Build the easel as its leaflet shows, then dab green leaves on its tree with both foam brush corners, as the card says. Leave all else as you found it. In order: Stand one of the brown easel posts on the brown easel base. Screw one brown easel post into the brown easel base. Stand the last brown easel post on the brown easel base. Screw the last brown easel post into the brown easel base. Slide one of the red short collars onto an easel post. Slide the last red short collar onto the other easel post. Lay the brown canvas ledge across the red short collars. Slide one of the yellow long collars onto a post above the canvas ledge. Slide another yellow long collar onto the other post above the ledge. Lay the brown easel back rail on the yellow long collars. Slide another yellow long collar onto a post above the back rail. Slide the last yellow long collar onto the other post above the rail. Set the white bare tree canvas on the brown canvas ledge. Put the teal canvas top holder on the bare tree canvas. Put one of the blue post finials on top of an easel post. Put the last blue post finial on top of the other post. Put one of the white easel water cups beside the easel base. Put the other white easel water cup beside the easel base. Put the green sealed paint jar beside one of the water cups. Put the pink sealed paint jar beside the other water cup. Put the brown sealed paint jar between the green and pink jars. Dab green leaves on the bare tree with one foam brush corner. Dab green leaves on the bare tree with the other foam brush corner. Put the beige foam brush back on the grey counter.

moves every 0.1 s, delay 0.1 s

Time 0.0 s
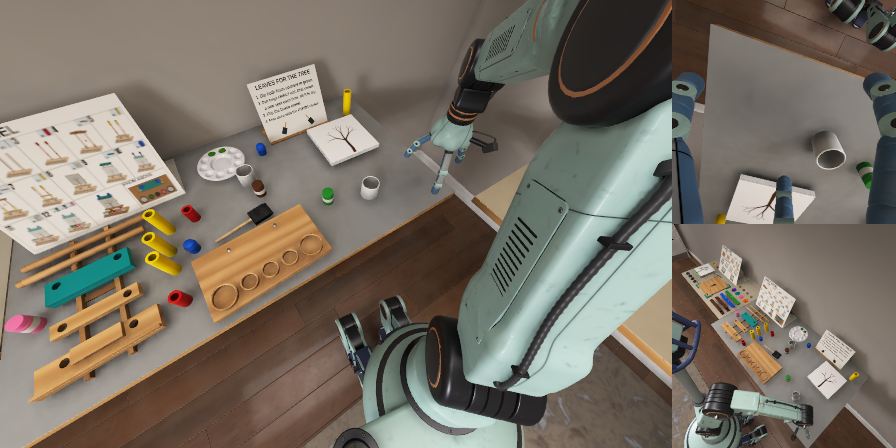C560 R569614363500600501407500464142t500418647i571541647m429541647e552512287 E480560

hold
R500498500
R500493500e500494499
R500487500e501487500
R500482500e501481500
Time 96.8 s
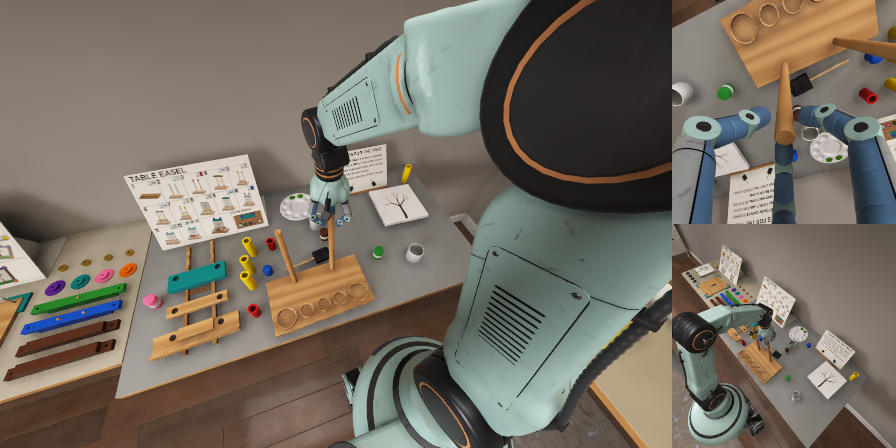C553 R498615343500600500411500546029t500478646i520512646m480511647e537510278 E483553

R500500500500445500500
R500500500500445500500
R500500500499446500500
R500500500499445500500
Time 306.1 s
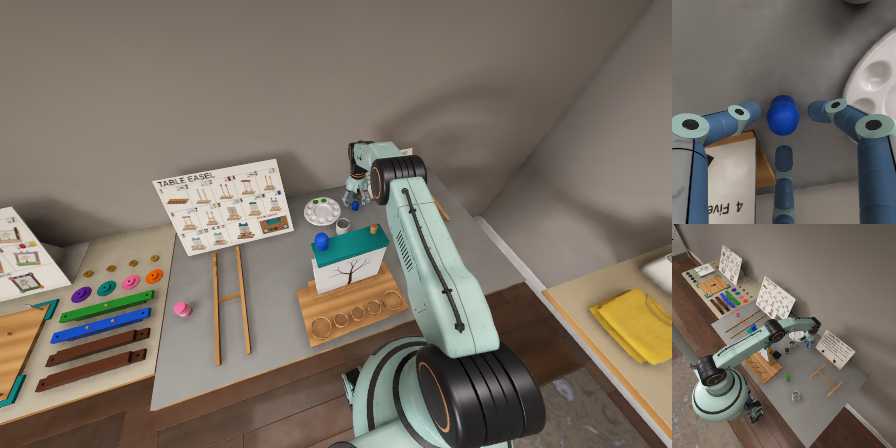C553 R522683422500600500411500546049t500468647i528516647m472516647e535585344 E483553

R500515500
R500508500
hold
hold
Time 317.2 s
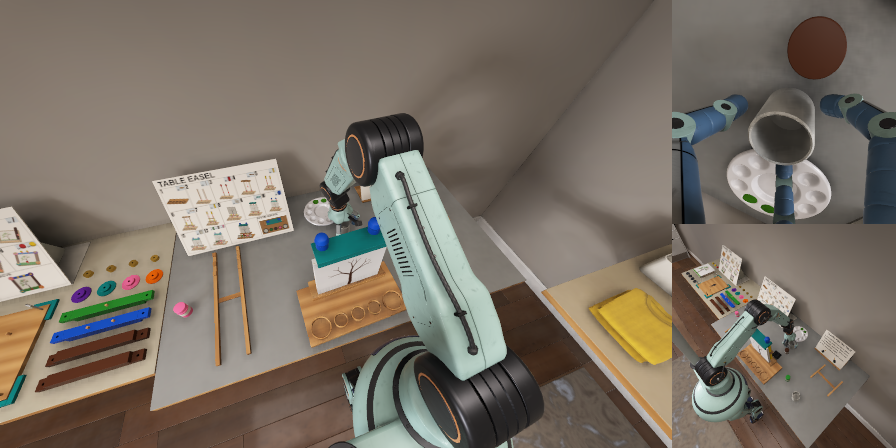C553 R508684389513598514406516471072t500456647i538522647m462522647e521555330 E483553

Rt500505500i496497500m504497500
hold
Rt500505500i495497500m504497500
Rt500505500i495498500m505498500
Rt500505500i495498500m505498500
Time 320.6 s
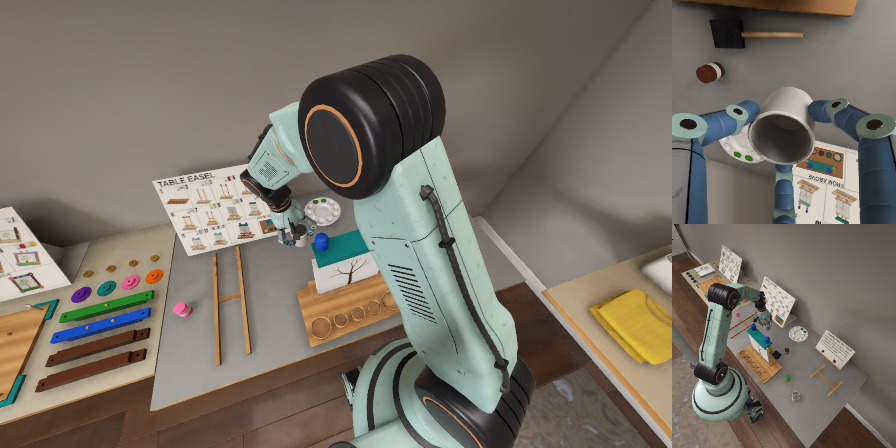C553 R471643348518598508402517511051t500467646i528516646m471517646e509527297 E483553

R491500438499518501500i489495497m511493497
R499506437499519501500
R507512438499519500500
R513515440499518500500
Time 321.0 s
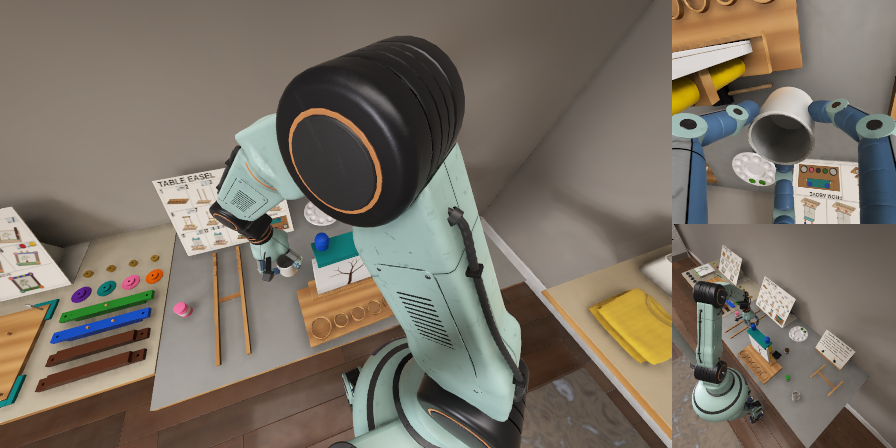C553 R466643321519598504408516537051t500467646i528516646m471517646e508522286 E483553

R520519444499519500500
R528524449499520500500
R535529464499519500500
R539533479499518501500
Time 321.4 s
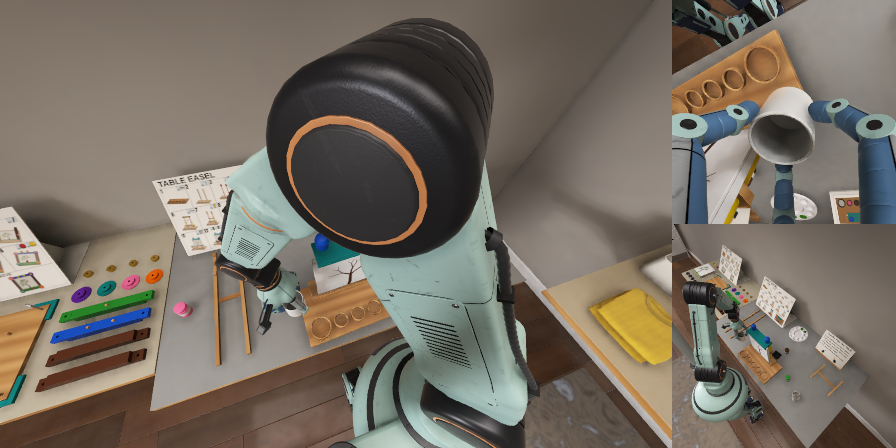C553 R473650299519598499420516558051t500467646i528516646m470517647e509519278 E483553

R534537492499516501500
R524538500499513500500
R513532502499509500500
R505522502500505500500
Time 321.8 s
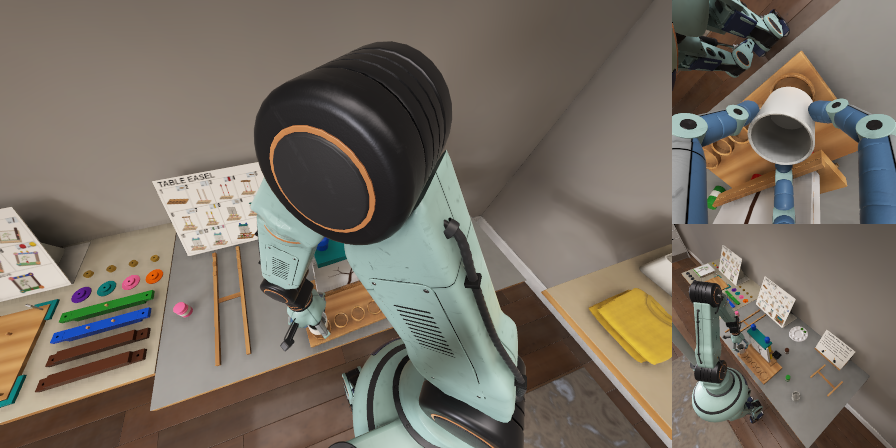C553 R489667291517598493439516578051t500467646i528516646m470517647e504524284 E483553

R502511500
R500503500
R500500500500500500500
hold
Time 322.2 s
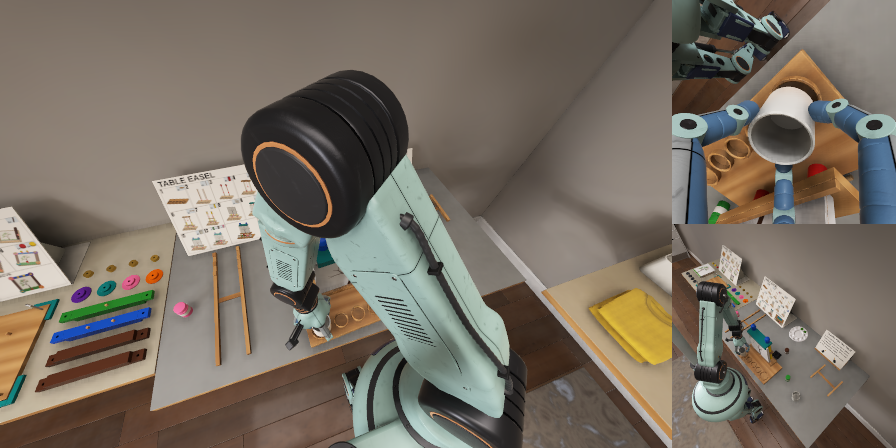C553 R490673292517598492443516581051t500467646i528516646m470517647e501528288 E483553

hold
R499502500500500501500
R498504501
R498505501500500501500
R498505500
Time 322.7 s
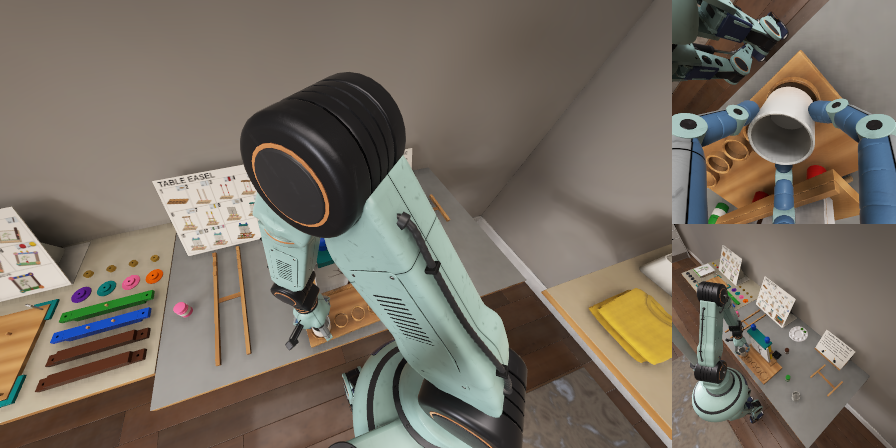C553 R490674292516598492443516581051t500467646i528516646m470517647e500529289 E483553

R499505500
R500505500
R500506500
R500506500
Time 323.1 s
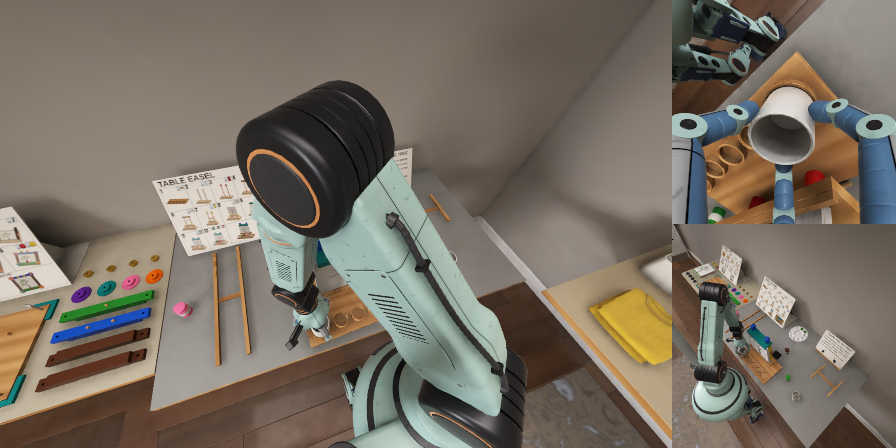C553 R489676292516598492443516581051t500467646i528516646m470517647e498530290 E483553

R500505500
R500504500
hold
R500500500
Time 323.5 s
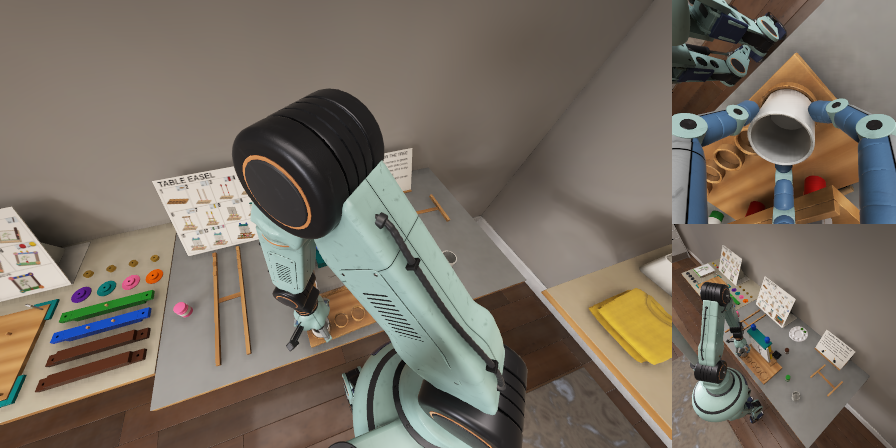C553 R489679292516598492443516581051t500467646i528516646m470517647e497532291 E483553

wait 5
R500500500t500508498i491495497m510495497
Rt500503499i496498499m504498499
Rt500499500i501500500m499500500
Rt500497500i502501500m498501500
Rt500495500i504502500m496502500
hold
R500499500i503502500
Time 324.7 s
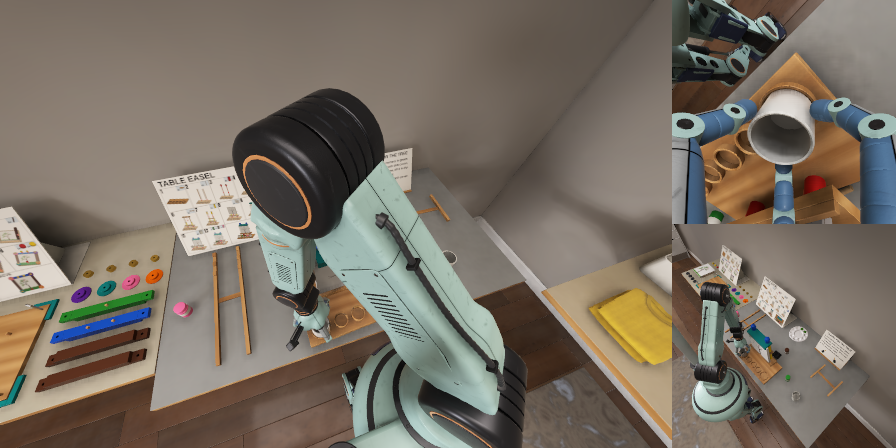C553 R489679292516598492443516581056t500463647i531518647m468518647e497532291 E483553

hold
R500498500t500496500i505503500m496502500
R500490500t500496500
R500479500m497502500
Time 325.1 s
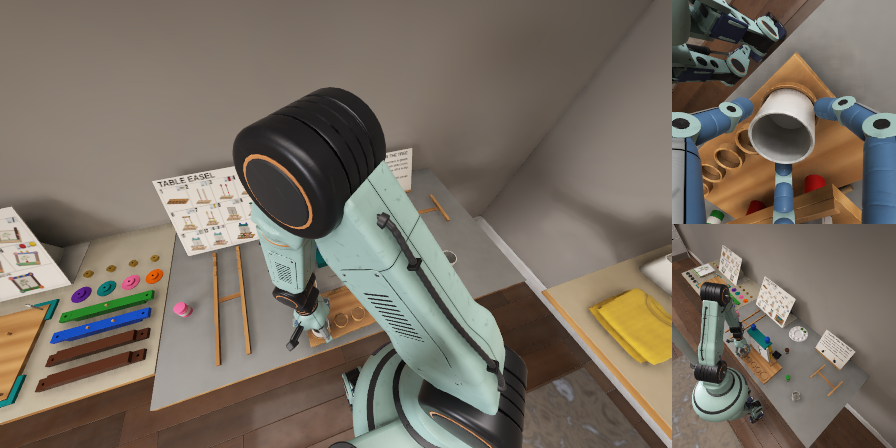C553 R489678292516598492443516581063t500460647i534520647m465520647e497532290 E483553

R500469500500501500500
R503462500500503500500t500499500
R512455500500509500500
R523450501499516500500
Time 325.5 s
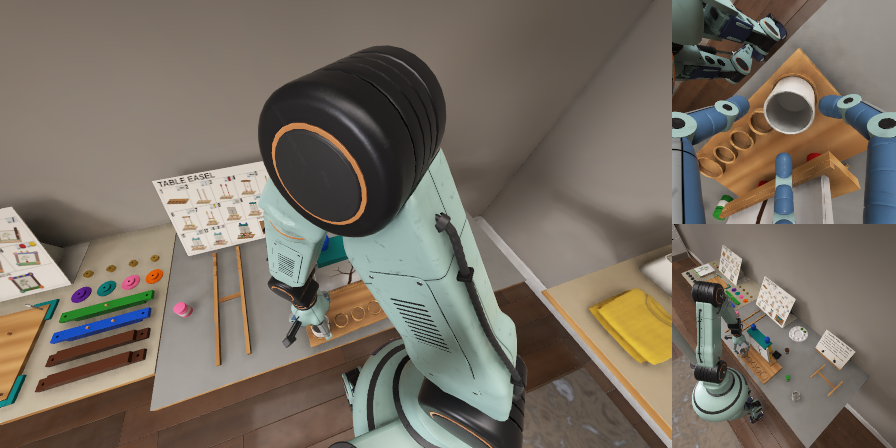C553 R490665292515599492445515582070t500457646i537521647m463521647e508522284 E483553

R535449502498520499500
R543451503498521498500
R547454505497523497500
R550457506497524496500
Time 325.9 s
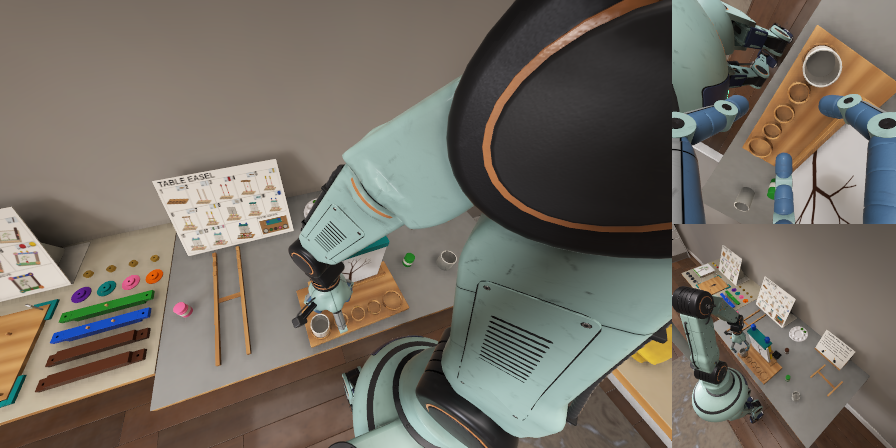C553 R501646292512598487465516592070t500457646i537522647m463521647e534509272 E483553

R554461509497525495500
R557466512497526494500
R558473517497527493500
R559481522497528492500
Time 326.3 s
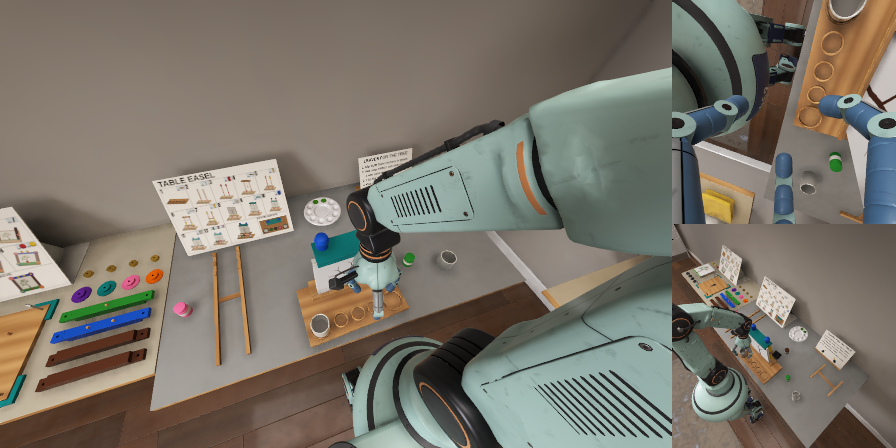C553 R524627296509597479501521598070t500457646i537522647m463522647e551505255 E483553

R557493528497528490500
R555505533498528489500
R551516537499528489500
R548524538501528489500
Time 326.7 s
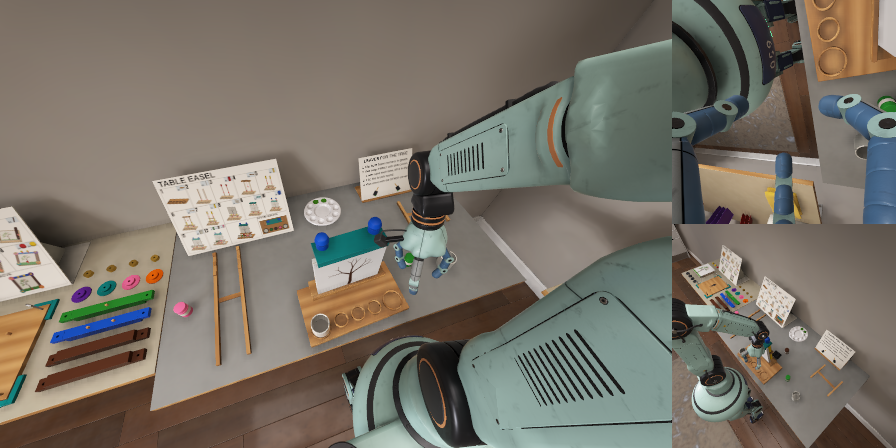C553 R549621306508595471544523587070t500457646i537522647m463522647e549506261 E483553

R546529538504528490500
R545532538506528491500
R545534537508527492500
R545536536511527493500
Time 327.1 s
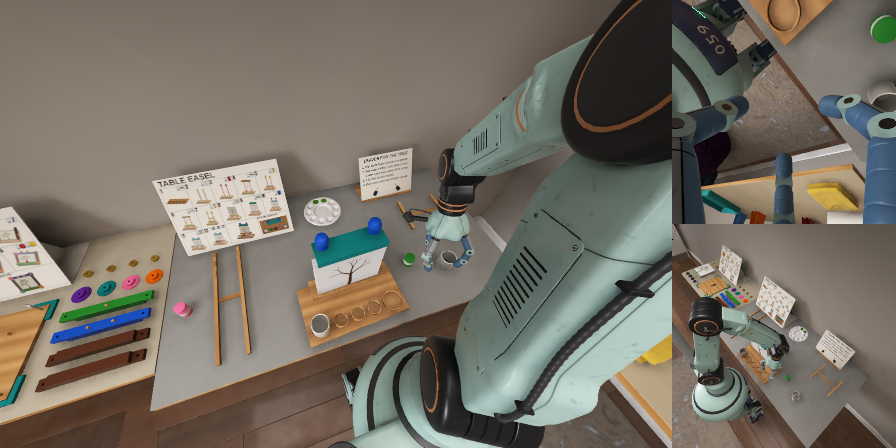C553 R572633325507595470582512556070t500457646i537522647m463522647e554511285 E483553

R545537534513527495500
R544538533514526497500
R543541533514525499500
R540545531513524500500
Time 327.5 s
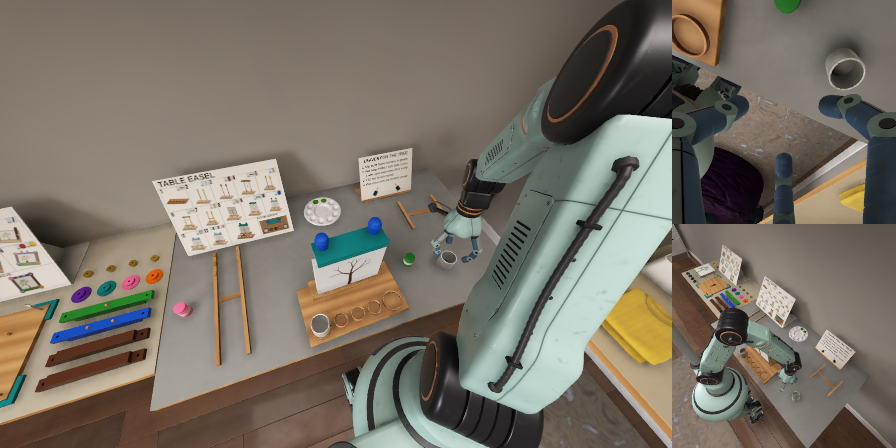C553 R591649340503599484598501519070t500457646i537522647m463522647e566520301 E483553

R531547525511522499500
R521546517508519499500
R511536509505513499500
R505525504503508499500
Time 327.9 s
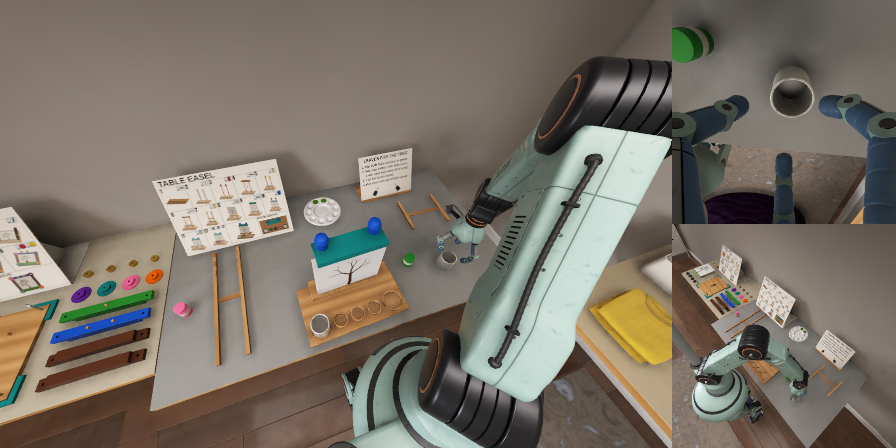C553 R604668352499600498599501486070t500457646i537522647m463522647e579533313 E483553

R502513501
R500505500
R500501500500501500500
hold
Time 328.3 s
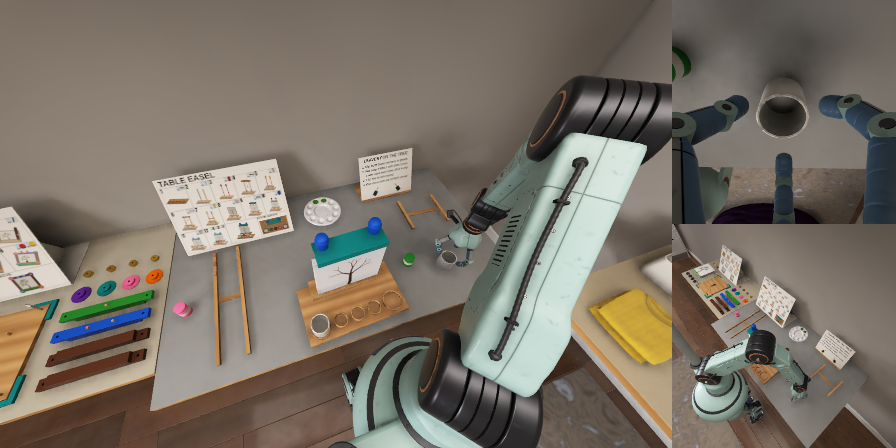C553 R606675353500600500598500479070t500457646i537522647m463522647e581537316 E483553

hold
R500509499
R499518499501499499500
R500521500
